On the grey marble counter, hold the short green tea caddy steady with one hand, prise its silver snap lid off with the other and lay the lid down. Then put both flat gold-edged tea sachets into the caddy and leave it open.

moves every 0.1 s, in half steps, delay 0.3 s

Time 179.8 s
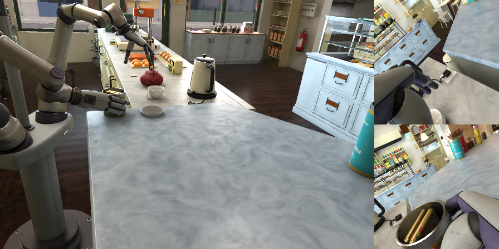C525 R430606510532549581593500464085t517503637i528607639m506602638r484601634 L441581592500600500400500496106t517512636i528385637m505384638r482384634

R502482500500502500500i499486501m500490499
R506466499r500494500
R521462495500504500500t502533496i499487501
R543466491500508500500
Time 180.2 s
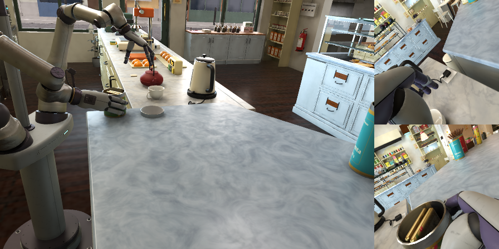C525 R430606510532549581593500464080t517505637i527603639m506602638r484601634 L441581592500600500400500496106t517512636i528385637m505384638r482384634

R561474487500508500500
R574480484500508500500
R586486481500510500500
R593490478500510498500
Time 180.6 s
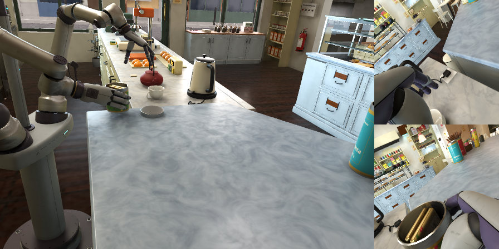C525 R435599509534549580592500460080t517505637i527602639m505602638r484601634 L441581592500600500400500496106t517512636i528385637m505384638r482384634

R601492476500510498500
R605494475500512500500t502532497i500488501
R609496476500514500500
R611496476502514498500
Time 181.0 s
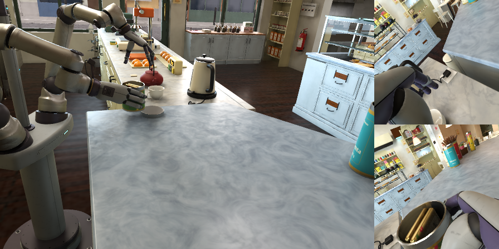C525 R453596505539549578589500455080t517505637i527602639m505602638r484601634 L441581592500600500400500496106t517512636i528385637m506384638r482384634

R609496476502514498500
R609498476500516500500
R608498479500518500500
R604498479500518498500
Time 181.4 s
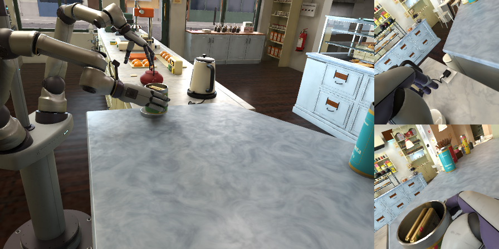C525 R477595499545549575586500448080t517505637i527602639m506602638r484600634 L441581592500600500400500496106t517512636i528385637m505384638r482384634

R598498481500520498500
R590500480500522500500
R581500485500526500500
R573502486500528500500
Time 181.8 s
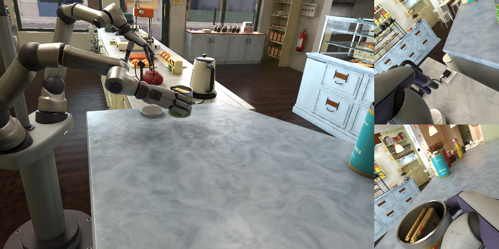C525 R500594494553549569580501439080t517505637i527602639m505602638r484600634 L441581592500600500400500496106t517512636i528385637m506384638r482384634

R559508491500528500500
R548516494500530500500
R538526494500526498500
R528534496501522494500
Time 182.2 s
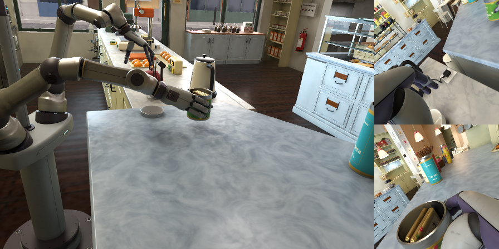C525 R517595491563550559568501427080t517505637i527602639m505602638r484600634 L441581592500600500400500496106t517512636i528385637m505384638r482384634

R516536497501516496500
R504532501502510498500
R500524500502506498500
R500520498
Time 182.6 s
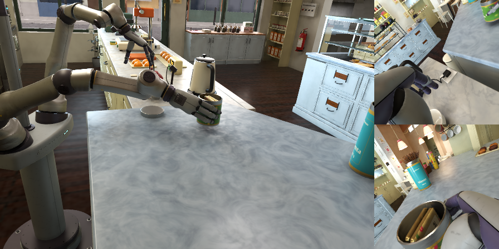C525 R526600489573550546553500415080t517505637i527602639m505602638r484600634 L441581592500600500400500496106t517512636i528385637m505384638r482384634

R500512502t500532497i500488501
R500506500i500488501
Ri500488501
Ri500488501
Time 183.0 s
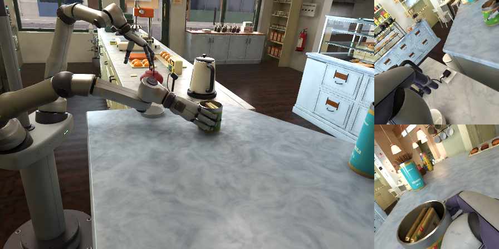C525 R526606489576548543549500413080t517505637i527602639m505602638r484600634 L441581592500600500400500496106t517512636i528385637m506384638r482384634

Ri500488501
Ri500488501
Rt500524499i500491501m500493500r500495500
Rt500508500i500497500m500498500r500498500
Rt500499500i500501500m500501500r500501500
R502502500t500499500i500502500m500502500r500502500
Rt500499500i500502500m500502500r500502500
Rt500499500i500502500m500503500r500503500
Rt500494500i501506500m500506500r499506500
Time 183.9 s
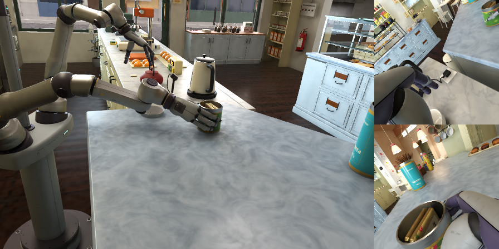C525 R526607489576548543549500413083t517503637i527603638m505602638r484601633 L441581592500600500400500496106t517512636i528385637m506384638r482384634

Rt500489499i501508499m500510500r499511500
Rt499487499i501507499m500510500r499509500
Rr499507500
Ri500502499r500504500
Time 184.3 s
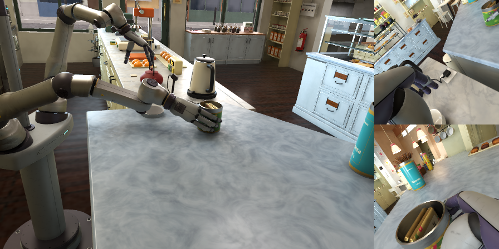C525 R526607489576548543549500413090t518500637i528607639m505606638r483604634 L441581592500600500400500496106t517512636i528385637m506384638r482384634

Ri500501500
hold
hold
hold
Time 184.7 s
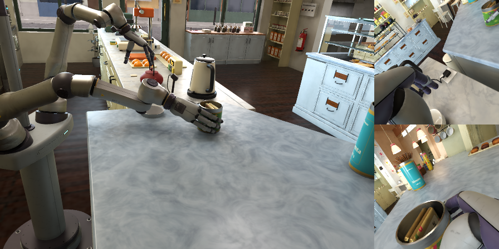C525 R526607489576548543549500413105t517487635i528614637m505616638r482615634 L441581592500600500400500496106t517512636i528385637m505384638r482384634

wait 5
R500498500
hold
hold
hold
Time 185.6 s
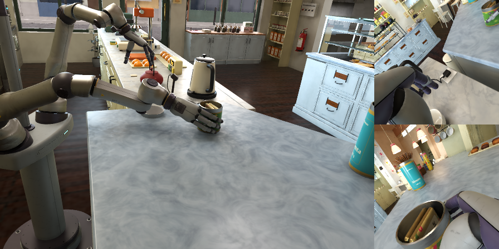C525 R526607489576548543549500413105t517487635i528615637m506616638r482616634 L441581592500600500400500496106t517512636i528385637m505384638r482384634

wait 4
R498500498498500500500
R491498496497500503500
R481492490497500507500
R465484481494500511500
R449478470490500519500
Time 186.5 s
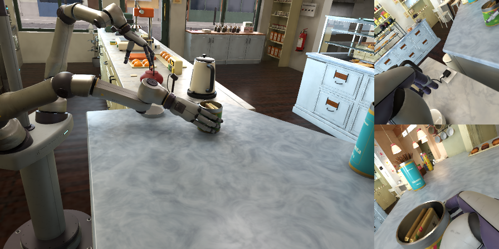C525 R526607489576549543549500413105t517487635i528615637m506616638r482616634 L441581592500600500400500496106t517512636i528385637m506384638r482384634

R434468467489502523500
R423462468487504523500
R418452469487508523500
R414446472489512525500
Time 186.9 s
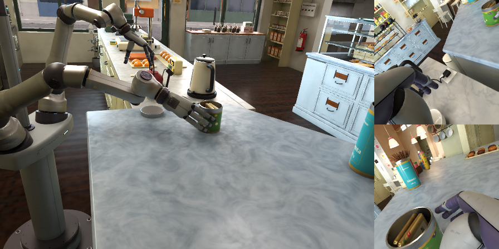C525 R517603484571558540549500413105t517487635i528615637m505616638r482616634 L441581592500600500400500496106t517512636i528385637m505384638r482384634

R414444474489514523500
R421448476490512521500
R441460484493510516500
R461474490494506511500
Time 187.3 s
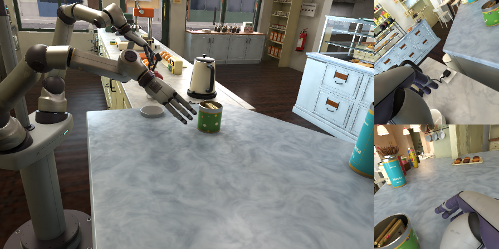C525 R499592477563572529542500409105t517487635i528615637m505616638r482616634 L441581592500600500400500496106t517512636i528385637m506384638r482384634

R483488496
R493494497498502502500
hold
hold
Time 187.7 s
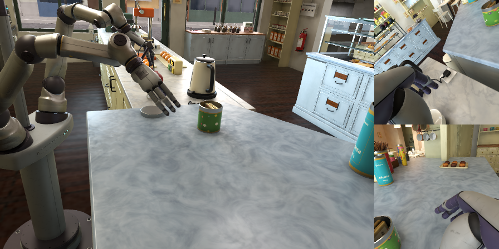C525 R487585474557579522537500407105t517487635i528615637m506616638r482616634 L441581592500600500400500496106t517512636i528385637m506384638r482384634

hold
hold
hold
hold
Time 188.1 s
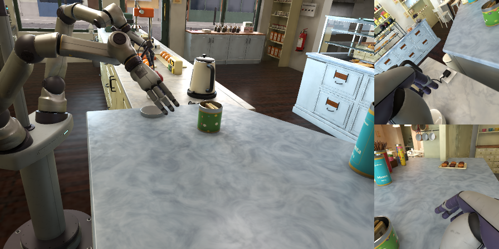C525 R487585474556580521536500407105t517487635i528615637m505616638r482616634 L441581592500600500400500496106t517512636i528385637m505384638r482384634

hold
hold
hold
hold
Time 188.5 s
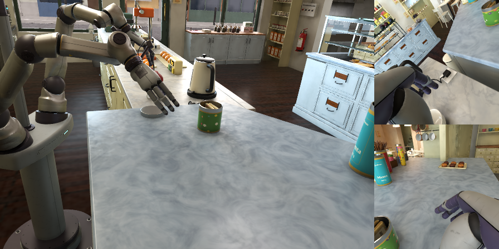C525 R487585474556580521536500407105t517487635i528615637m506616638r482616634 L441581592500600500400500496106t517512636i528385637m506384638r482384634

hold
hold
hold
hold
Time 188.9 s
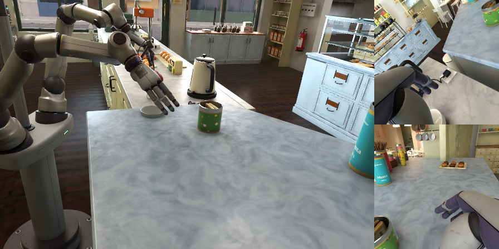C525 R487585474556580521536500407105t517487635i528615637m505616638r482616634 L441581592500600500400500496106t517512636i528385637m505384638r482384634

done
